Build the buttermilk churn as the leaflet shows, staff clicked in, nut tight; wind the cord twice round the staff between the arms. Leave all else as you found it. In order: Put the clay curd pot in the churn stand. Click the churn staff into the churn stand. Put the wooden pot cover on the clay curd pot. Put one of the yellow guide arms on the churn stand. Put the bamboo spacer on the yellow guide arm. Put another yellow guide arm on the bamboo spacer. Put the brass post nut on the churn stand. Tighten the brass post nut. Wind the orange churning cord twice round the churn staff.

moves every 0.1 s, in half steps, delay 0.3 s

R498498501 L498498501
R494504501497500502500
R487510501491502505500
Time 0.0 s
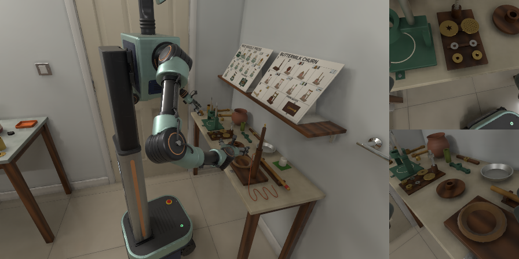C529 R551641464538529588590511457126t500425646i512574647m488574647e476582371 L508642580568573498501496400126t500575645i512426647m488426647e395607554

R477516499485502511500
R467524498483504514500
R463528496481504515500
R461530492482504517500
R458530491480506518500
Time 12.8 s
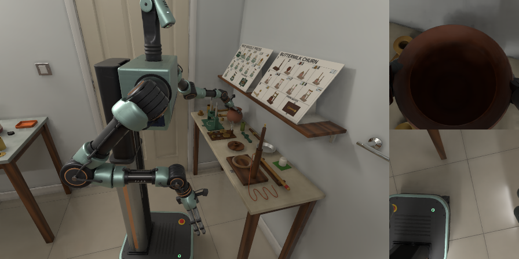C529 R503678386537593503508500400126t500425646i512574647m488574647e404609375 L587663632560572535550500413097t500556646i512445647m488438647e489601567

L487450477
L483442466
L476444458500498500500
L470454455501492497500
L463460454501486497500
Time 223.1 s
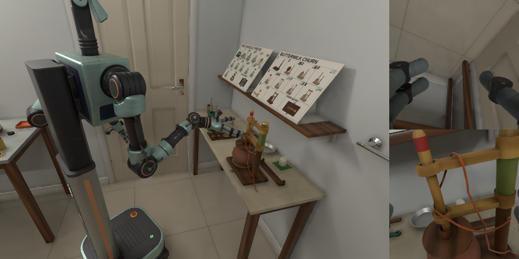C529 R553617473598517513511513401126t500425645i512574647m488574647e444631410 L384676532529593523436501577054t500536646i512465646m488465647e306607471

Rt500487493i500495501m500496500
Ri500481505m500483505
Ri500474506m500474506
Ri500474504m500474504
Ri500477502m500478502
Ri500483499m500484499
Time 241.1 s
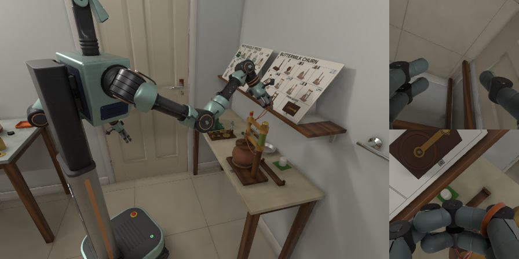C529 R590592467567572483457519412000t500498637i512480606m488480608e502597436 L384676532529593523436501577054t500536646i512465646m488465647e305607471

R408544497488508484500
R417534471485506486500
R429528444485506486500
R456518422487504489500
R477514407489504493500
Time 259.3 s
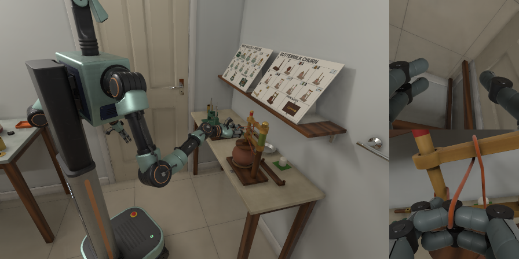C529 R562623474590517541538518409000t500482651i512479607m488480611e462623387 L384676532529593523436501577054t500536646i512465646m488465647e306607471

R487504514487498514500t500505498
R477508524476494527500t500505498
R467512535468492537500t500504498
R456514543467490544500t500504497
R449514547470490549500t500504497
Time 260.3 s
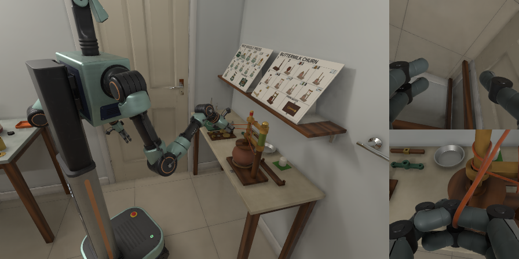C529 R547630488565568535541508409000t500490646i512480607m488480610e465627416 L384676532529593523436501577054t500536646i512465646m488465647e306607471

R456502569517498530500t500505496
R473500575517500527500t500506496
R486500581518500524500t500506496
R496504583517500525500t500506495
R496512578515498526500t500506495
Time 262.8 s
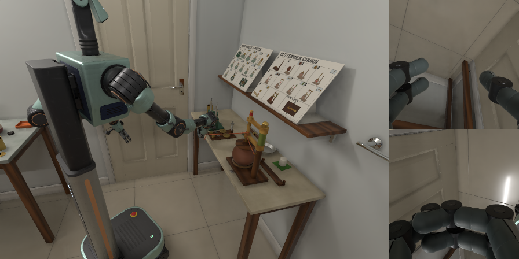C529 R508675548474581553518558420000t500498637i512479605m488480609e472611458 L384676532529593523436501577054t500536646i512465646m488465647e305607471

hold
hold
hold
hold
hold
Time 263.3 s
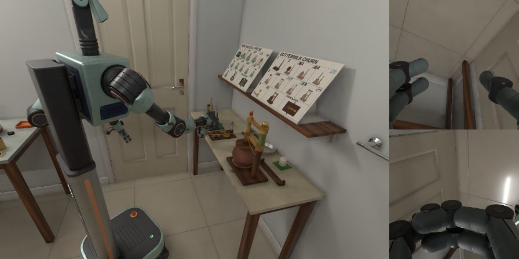C529 R508675548474581553517558420000t500498637i512479605m488480609e472611458 L384676532529593523436501577054t500536646i512465646m488465647e305607471

R494500501503502501500t500478507i500536535m500526528
R490500506504502502500t500451509i500605534m500573538
R481500511507502505500t500445507i500616517m500578533
R474500519511502507500t500450501i500599479m500563512
R467504523514504508500t500468498i500551471m500538499
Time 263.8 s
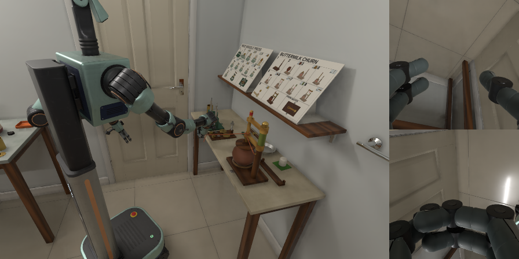C529 R507676548474580554516559421000t500488642i512493627m488490625e471611458 L384676532529593523436501577054t500536646i512465646m488465647e305607471

R466502526517504509500i500519485m500520498
R465504524517504509500i500493506
R465504524515504510500i500476518
R465504524515504510500t500499500i500470521
R469502522515504510500i500474516
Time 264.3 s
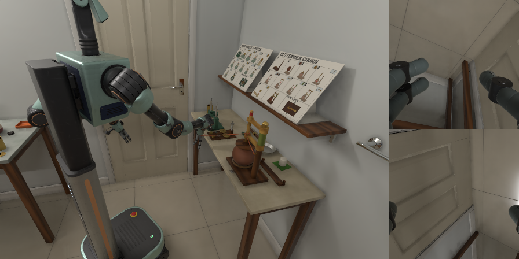C529 R500676554470571563510568428126t500426646i512609623m488573647e468612458 L384676532529593523436501577054t500536646i512465646m488465647e305607471

R478502515509502508500
R488500507505502504500i500491504
R495498503503500501500
Ri500499500
hold
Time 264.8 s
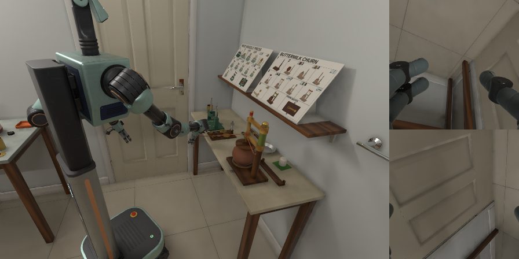C529 R492677560466562571502576435126t500425645i512576646m488574647e467612460 L384676532529593523436501577054t500536646i512465646m488465647e305607471

hold
hold
hold
B503503500
B512511500
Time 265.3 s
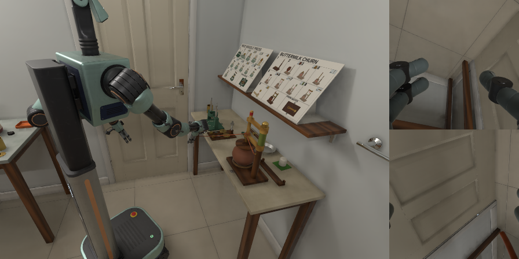C529 R492677560466561571502577436126t500425646i512574647m488574647e467612460 L384676532529593523436501577054t500536646i512465646m488465647e305607471

B524522500
B534531499
B541537499
B543538500
B541537500
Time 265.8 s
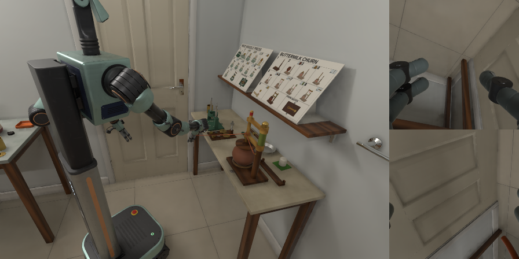C529 R493677567466561572502577436126t500425646i512574646m488574647e468612471 L385675540529593524436500577054t500536646i512465646m488465647e306607483

B534530499
B524522499
B511510500
hold
R499492489
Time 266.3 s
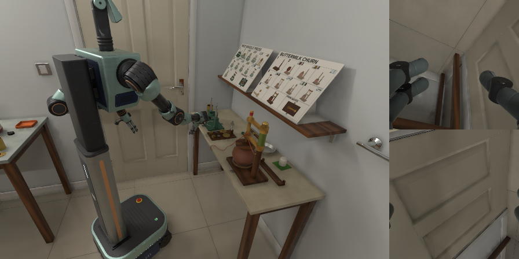C529 R495678597466561571502576435126t500425646i512574646m488574647e469612497 L387676570529593523437501577054t500536646i512465646m488465647e308606509

hold
hold
hold
hold
hold
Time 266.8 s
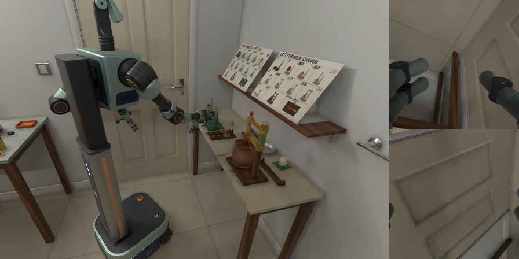C529 R494677597466561572502577436126t500425646i512574646m488574647e469612498 L387675570529593523436501577054t500536646i512465646m488465647e308607509

hold
hold
hold
hold
hold
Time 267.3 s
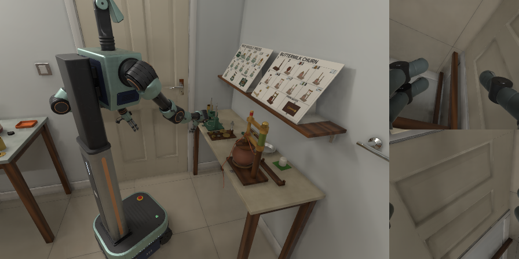C529 R495677598466561572502577436126t500425646i512574646m488574647e469612498 L387676571529593523437501577054t500536646i512465646m488465647e308607509

hold
hold
hold
hold
hold
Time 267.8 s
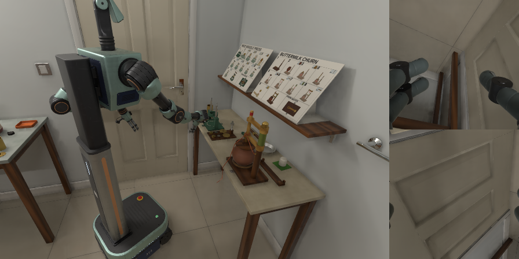C529 R495677598466561572502577436126t500425646i512574646m488574647e469612498 L387676571529593523436501577054t500536646i512465646m488465647e308607509

hold
hold
hold
hold
hold
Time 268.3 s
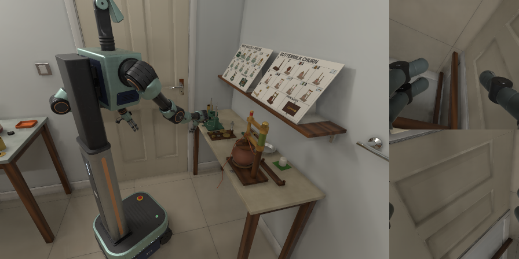C529 R495678598466561572502576436126t500425646i512574646m488574647e469612498 L387676571529593523436501577054t500536646i512465646m488465647e308607509

hold
hold
hold
hold
hold
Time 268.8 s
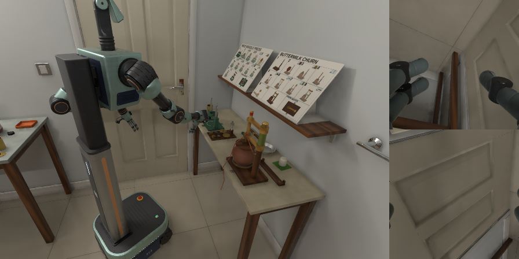C529 R495677598466561572502576436126t500425646i512574646m488574647e469612498 L387676571529593523436501577054t500536646i512465646m488465647e308607509

hold
hold
hold
hold
hold
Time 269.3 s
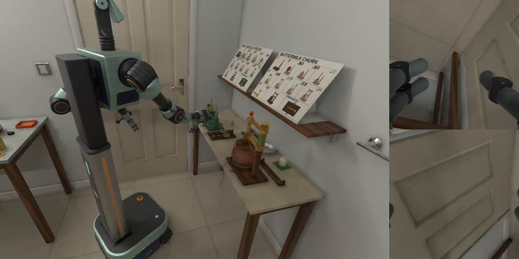C529 R495677598466561572502576436126t500425646i512574646m488574647e469612498 L387676571529593523436501577054t500536646i512465646m488465647e308607509

hold
hold
hold
hold
R503496485498502497500t500503500i500496500m500496500
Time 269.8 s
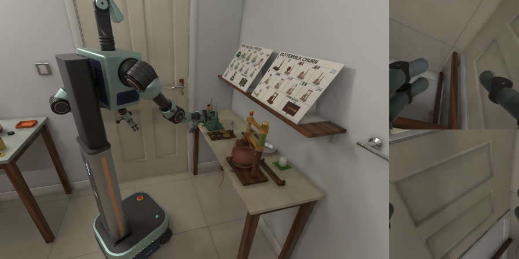C529 R495677598466561572502576436126t500425646i512574646m488574647e469612498 L387676571529593523436501577054t500536646i512465646m488465647e308607509

R510494469498502492500t500512500i500488500m500488500
R518492446495504487500i500488500m500488500
R524490429494506481500t500510500i500489500m500489500
R529492413492508477500t500507500i500489500m500489500
R532490406489508476500t500506500i500488500m500489500
R534490402488508475500t500505500i500489500m500489500
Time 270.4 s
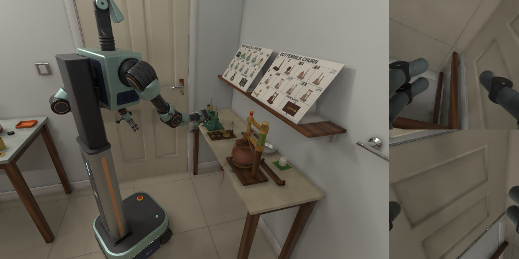C529 R498677590472566570506574433109t500436646i512562647m488562647e462620489 L387676571529593523436501577054t500536646i512465646m488465647e308607509

R536488401487506473500t500506500i500489500m500489500
R535490404487506473500t500507500i500488500m500489500
R534490402487508473500t500508500i500488500m500489500
R533490401486508476500t500509500i500488500m500489500
R535490400486506476500t500509500i500488500m500488500
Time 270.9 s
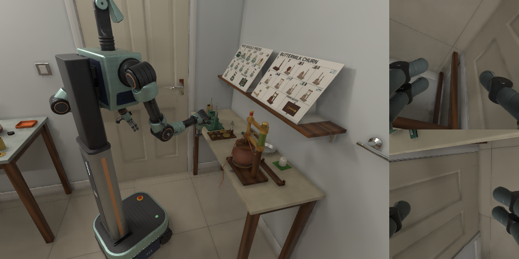C529 R507674565494577564517564425083t500446646i512545647m488546647e454629470 L387676571529593523437501577054t500536646i512465646m488465647e308607510

R536490401485506474500t500509500i500488500m500488500
R535490404485506474500t500509500i500495500m500489500
R535490404483508475500t500511500i500494500m500494500
R534492402483508475500t500512500m500496500
R534492405484506477500t500513500
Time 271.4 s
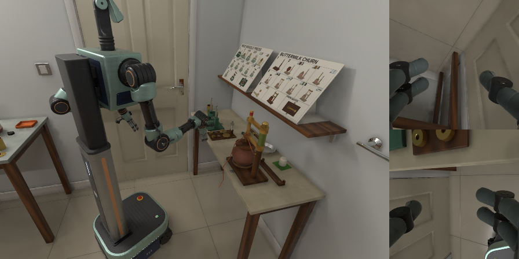C529 R517672539516583554526549417052t500459646i512528647m488529647e452631450 L387676571529593523437501577054t500536646i512465646m488465647e308607510

R534492402482506476500t500507498i500493498m500493498
R534490402482508476500t500503500i500499500m500499500
R534490405482508476500t500502500
R534492402482508476500
R535492404481506479500m500501500
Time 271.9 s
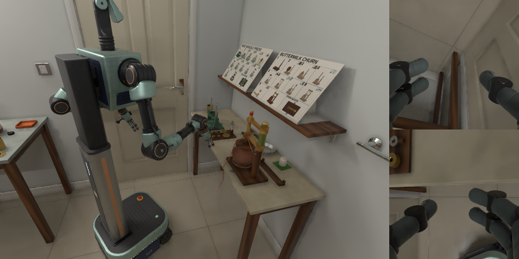C529 R526671515536584540529531410031t500474646i512522647m488523647e453627432 L387676571529593523437501577054t500536646i512465646m488465647e308607510

R535492407481506479500
R532492415482506480500
R524494433487506485500
R515496457491504489500
R508498477494502494500
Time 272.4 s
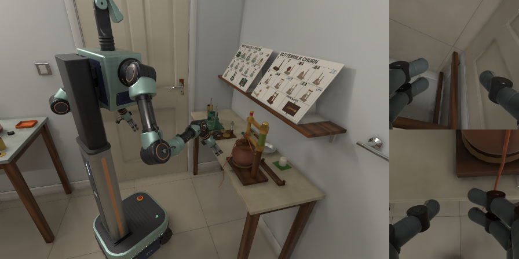C529 R537668487557579522527508404029t500476646i512522647m488523647e461613407 L387675571529593523437501577054t500536646i512465646m488465647e308607510

hold
hold
hold
hold
R503504501t500503500i500497500m500497500
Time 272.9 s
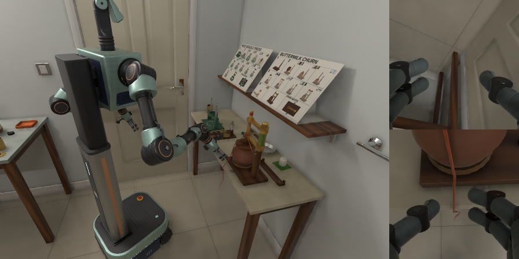C529 R540668479562577517525500403029t500476646i512522647m488523647e462610403 L387675571529593523436501577054t500536646i512465646m488465647e308607510

R506512503t500505498i500496499m500496499
R512522505t500516494i500488496m500488496
R517530506499502498500t500506499i500496499m500496499
R523536508t500511496i500491497m500491497
R525538507t500493503i500505502m500504502
